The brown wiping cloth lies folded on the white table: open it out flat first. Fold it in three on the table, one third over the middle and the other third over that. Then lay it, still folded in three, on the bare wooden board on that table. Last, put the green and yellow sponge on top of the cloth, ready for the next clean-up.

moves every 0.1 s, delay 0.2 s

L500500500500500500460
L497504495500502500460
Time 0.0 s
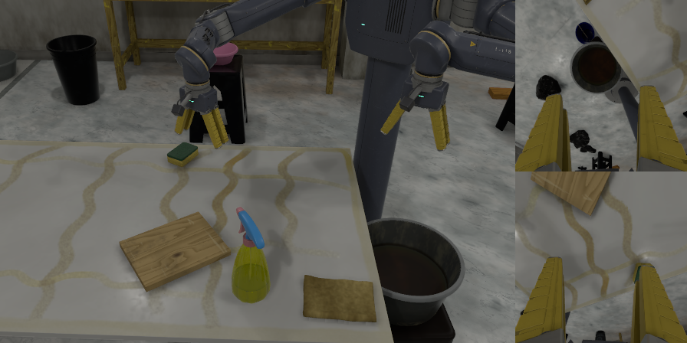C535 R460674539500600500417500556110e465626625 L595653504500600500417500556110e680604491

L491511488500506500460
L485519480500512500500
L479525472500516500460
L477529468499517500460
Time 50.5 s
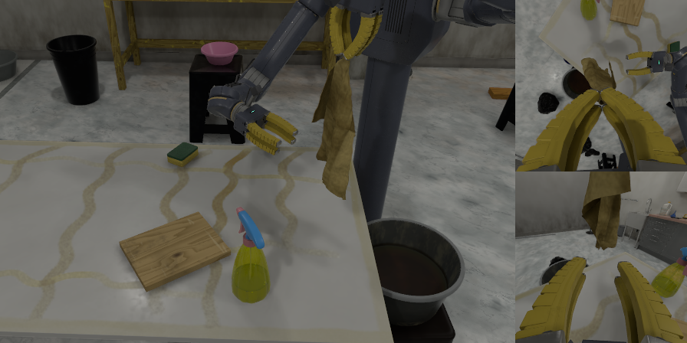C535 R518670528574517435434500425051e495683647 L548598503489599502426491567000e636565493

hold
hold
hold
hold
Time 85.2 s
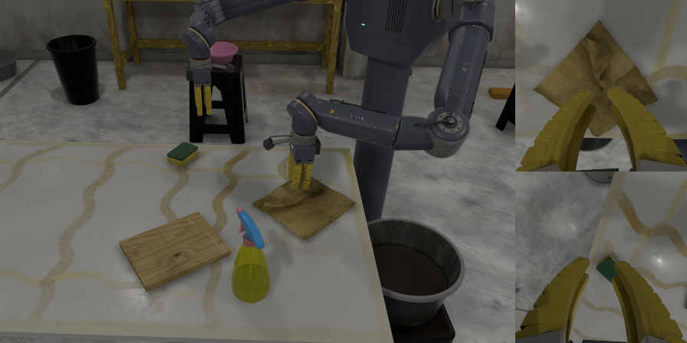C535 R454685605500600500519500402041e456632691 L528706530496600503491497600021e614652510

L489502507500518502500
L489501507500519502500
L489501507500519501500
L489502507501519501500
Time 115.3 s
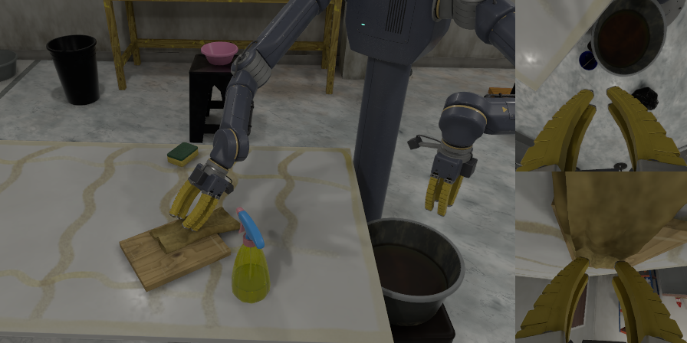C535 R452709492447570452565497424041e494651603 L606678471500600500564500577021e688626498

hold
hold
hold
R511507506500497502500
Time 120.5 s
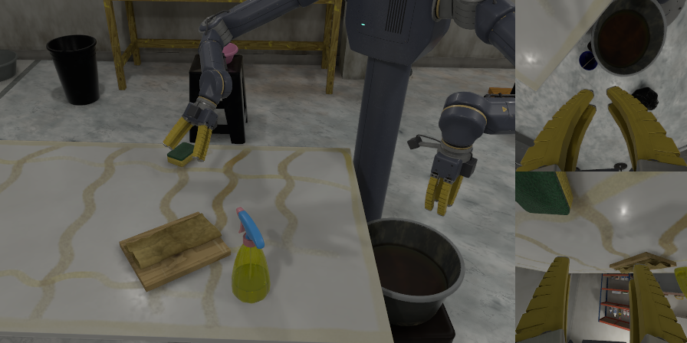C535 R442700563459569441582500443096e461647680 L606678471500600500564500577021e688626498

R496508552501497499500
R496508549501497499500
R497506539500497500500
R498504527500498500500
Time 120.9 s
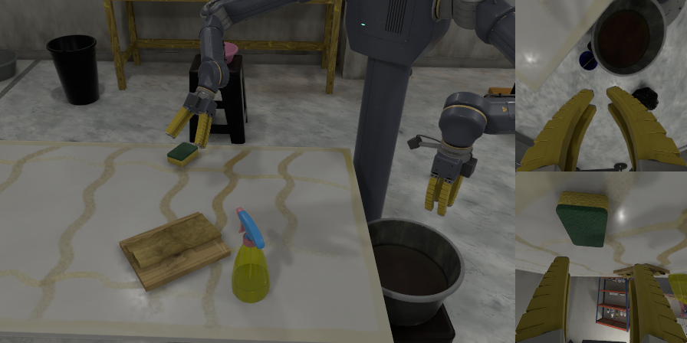C535 R440703585462570440585500447096e461639701 L606678471500600500564500577021e688626498

R499503513
hold
hold
hold
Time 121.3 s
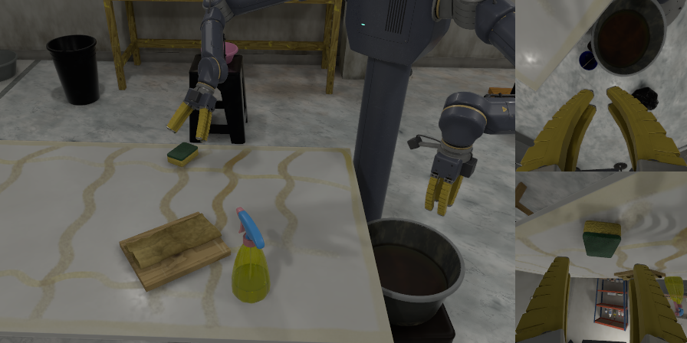C535 R440705594464570439586500449096e462634712 L606678471501600500564500577021e688626498

R498509499
R497519497
R496525496
R497525495
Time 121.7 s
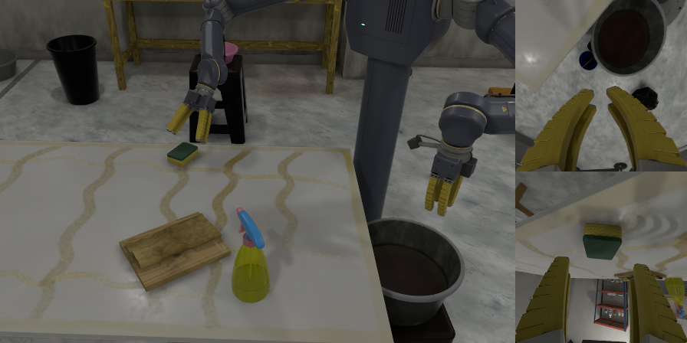C535 R439707594464571439586500449096e462634711 L606678471501600500564500577021e688626498

R496523495
R497520496
R498512498
hold
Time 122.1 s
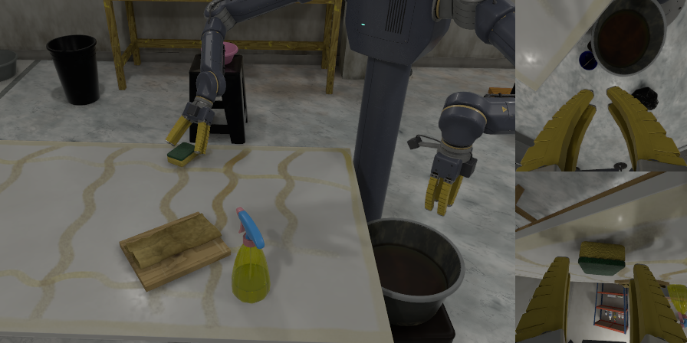C535 R438717592464570439586500449096e463640707 L606678471501600500564499577021e688626498

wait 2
R500500500500500500460
R500500500500500500460
R500500500500500500460
hold
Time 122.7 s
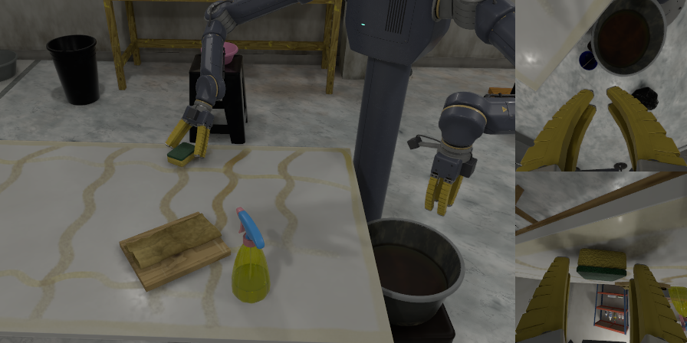C535 R437719592464570439586500449096e464642706 L606678471501600500564500577021e688626498

R500500500500500500463
hold
hold
hold
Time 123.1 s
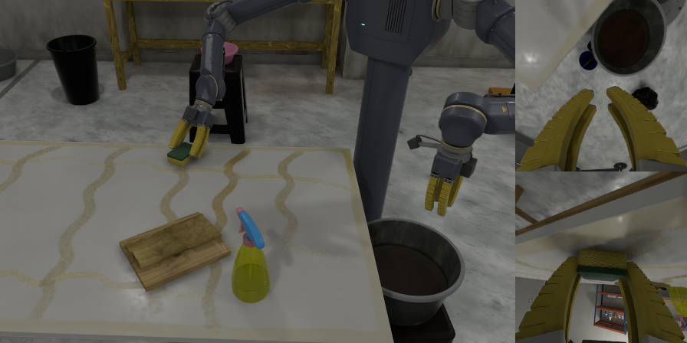C535 R437719592464570439586500449066e464642706 L606678471501600500564500577021e688626498

hold
hold
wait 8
R500489499500501500492
R500476497
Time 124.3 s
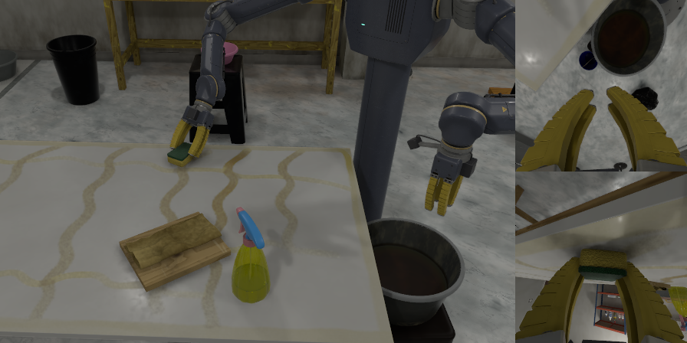C535 R437719592464570439586500449055e464642706 L606678471501600500564500577021e688626498

R501464489500503500500
R502460480500505500500
R503466467500505500500
R504478457500505500500
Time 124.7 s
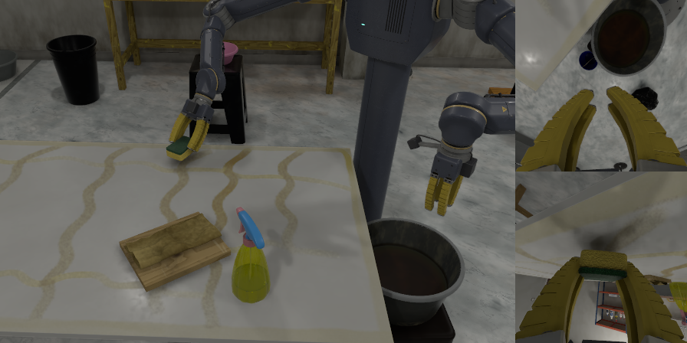C535 R437713591463570439585500448055e462639706 L606678471501600500564500577021e688626498

R505489449500505500490
R505495448500505500490
R505498448500504500505
R505499448500504500500
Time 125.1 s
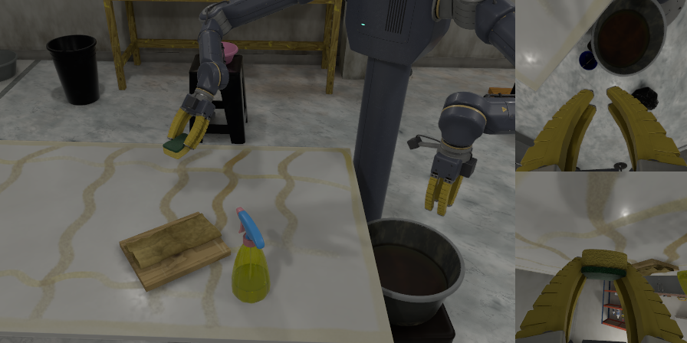C535 R439700573458570443581500441044e460642692 L606678471501600500564499577021e688626498

R505499448500504500500
R505498448500505500500
R505498448500505501500e514512445
R506498448500504501500e517510445
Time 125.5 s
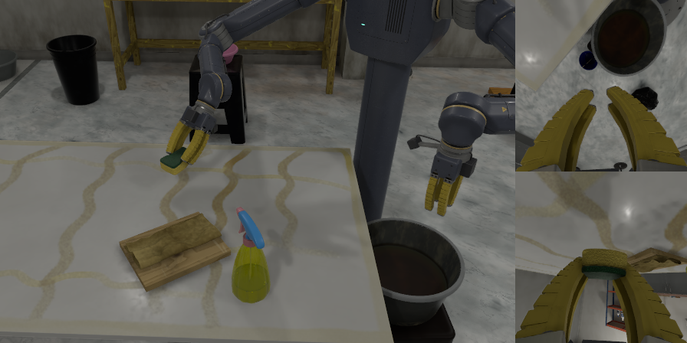C535 R441700551455571445577500436048e462649669 L606678471501600500564499577021e688626498

R506499448500504500500
R505498448500504500500
R505499448500504500500
R505501448499505501500
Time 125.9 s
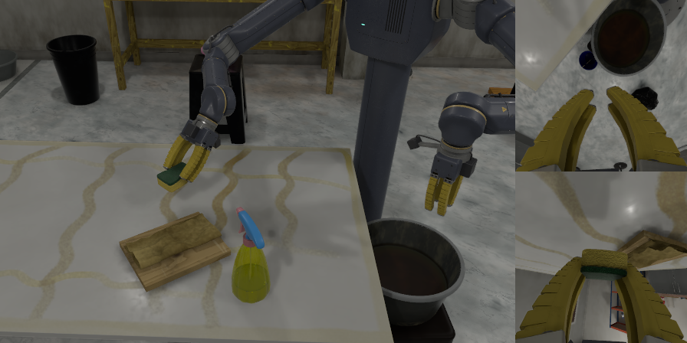C535 R443699529452571449573500431051e468652645 L606678471501600500564499577021e688626498

R505504448499505501500
R505508450500504501500
R504512453500504500500
R504515457499504500500
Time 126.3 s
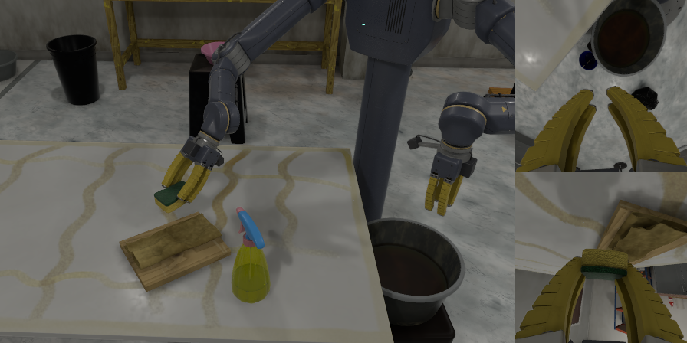C535 R445700506448571452568500427051e479651621 L606678471501600500564499577021e688626498

R503514466499503501500
R502512475500502501500
R500507486
R500504494
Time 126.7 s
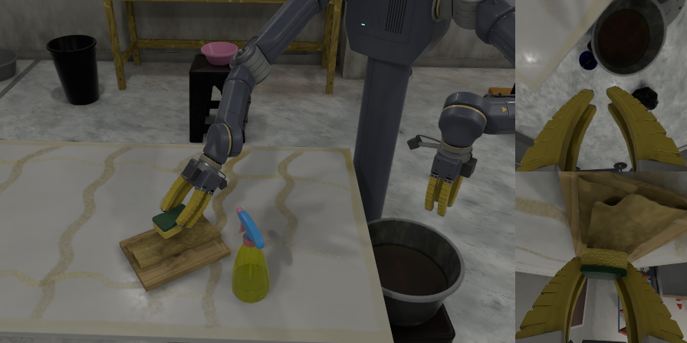C535 R446705488446571455564500423051e495645598 L606678471501600500564499577021e688626498

hold
hold
R500507501
R499513501
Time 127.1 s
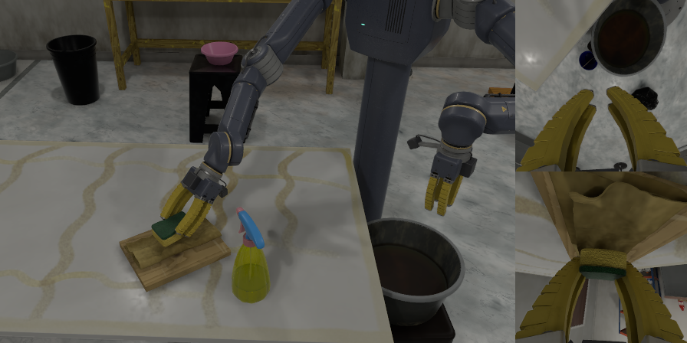C535 R446707484445571456563500423051e502642590 L606678471501600500564500577021e688626498

R499516501
R499513501
R500508501
hold
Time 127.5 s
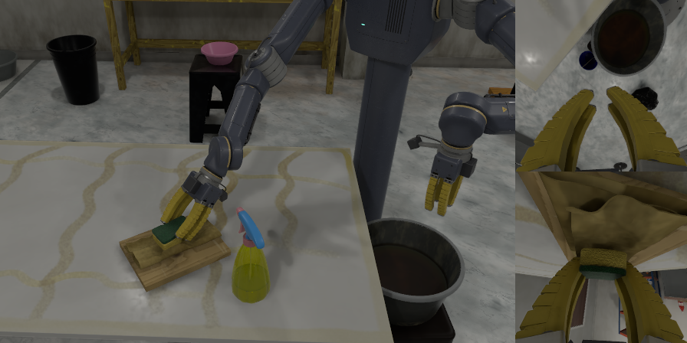C535 R446711485445571455563500423051e506642588 L606678471501600500564499577021e688626498

hold
R500500500
hold
hold
R500500500500501500539
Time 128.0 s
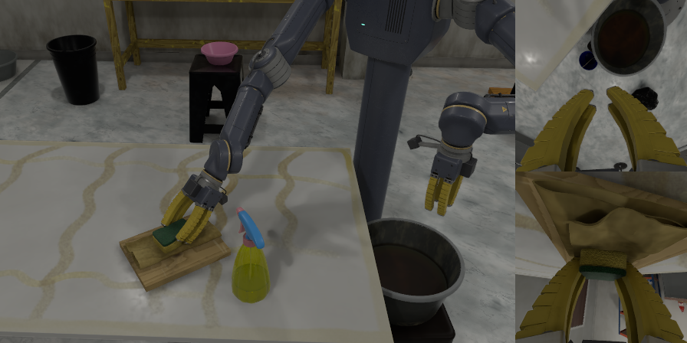C535 R446713485445571455563500423051e508642587 L606678471501600500564500577021e688626498

hold
hold
hold
hold
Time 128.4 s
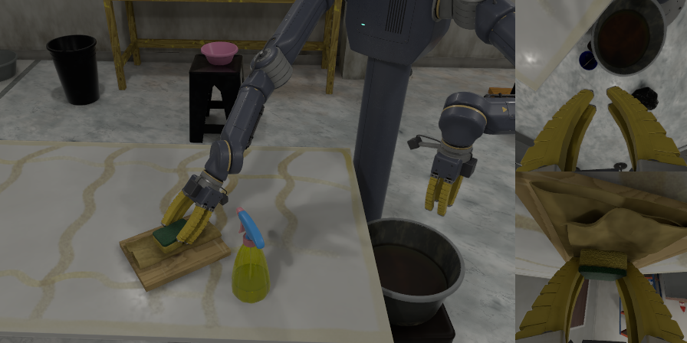C535 R446713485445571456563500422055e509642586 L606678471501600500564500577021e688626498

hold
hold
hold
R500499500
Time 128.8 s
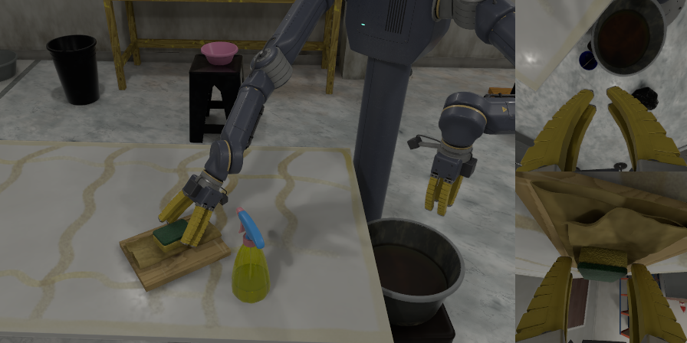C535 R446713485445571456563500422090e509642586 L606678471501600500564500577021e688626498

hold
R500497500
R501488501500499499500
R502478502501498498500
R503469508503497497500
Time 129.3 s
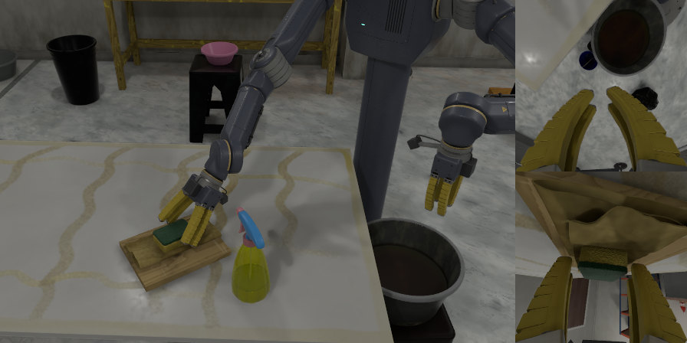C535 R446713485445571456563500422090e508642587 L606678471501600500564500577021e688626498

R506463512504496496500
R506463523504496496500
R506467534504496495500
R507474543505496495500e462504543
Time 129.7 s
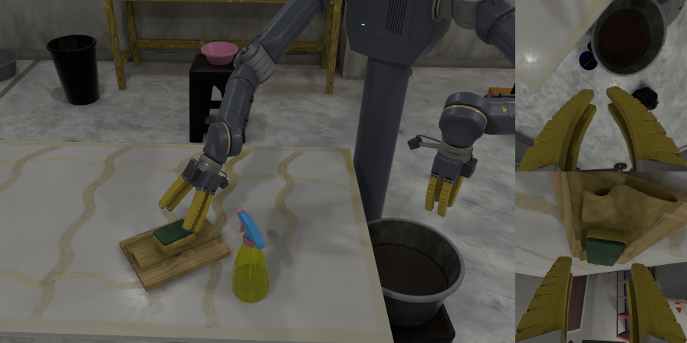C535 R448703487448573456565500424090e494643597 L607678471500600500564500577021e688626498

R507479546505496495500
R507482547505496495500
R507482548505496495500
R507482548505496495500
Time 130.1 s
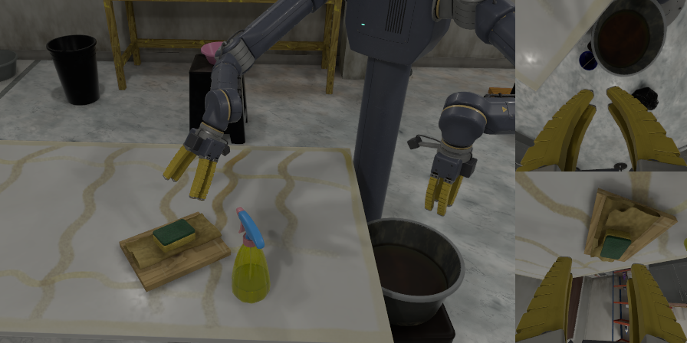C535 R451688504456579458570501429090e479645615 L606678471500600500564500577021e688626498

R507483546505497495500
R506486538504498496500
R504490528503498497500
R503495516
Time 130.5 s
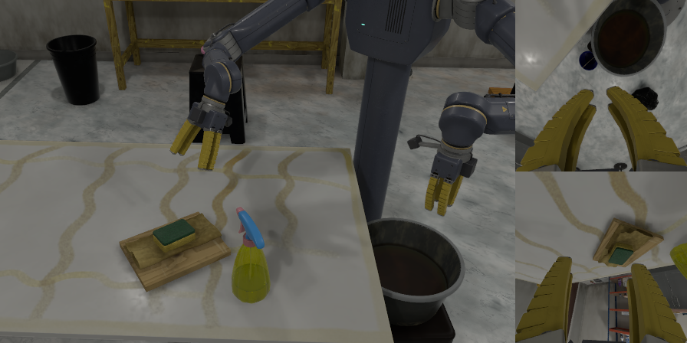C535 R454681524463584460574500432090e469645632 L606678471500600500564500577021e688626498

hold
R501501501501500499500
hold
hold
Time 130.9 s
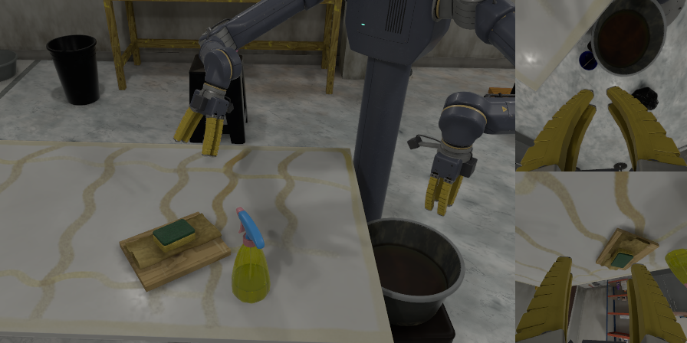C535 R456678532466586462575500434090e465643638 L606678471501600500564500577021e688626498

R500500499
hold
R500500500
hold
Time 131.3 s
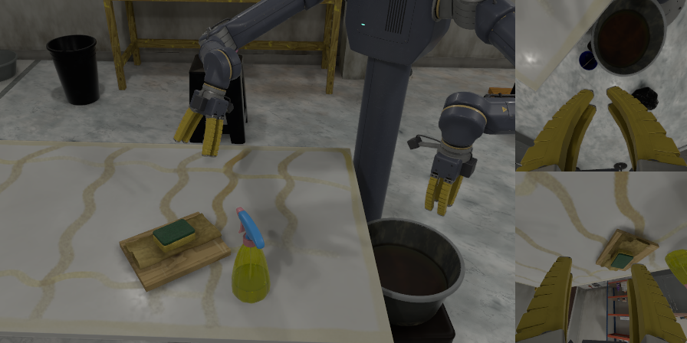C535 R456678532467586462575500434090e465643638 L606678471501600500564500577021e688626498

hold
hold
hold
hold
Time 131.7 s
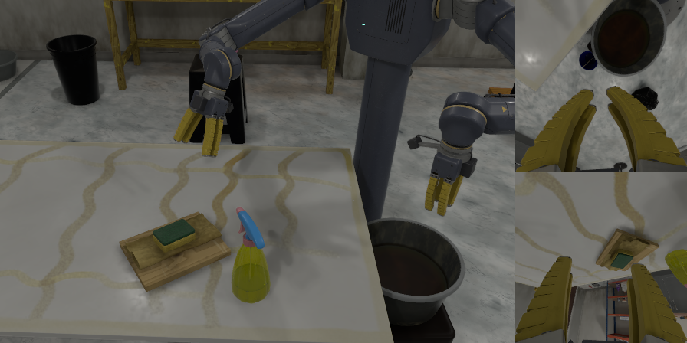C535 R456678532467586462575500434090e465643638 L606678471501600500564500577021e688626498

hold
hold
hold
hold
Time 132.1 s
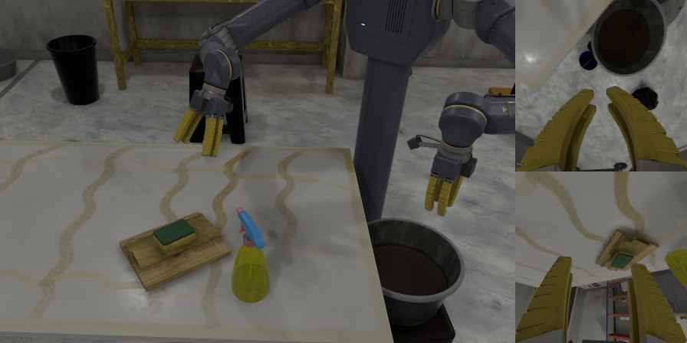C535 R456678532467586462575500434090e465643638 L606678471501600500564500577021e688626498

done
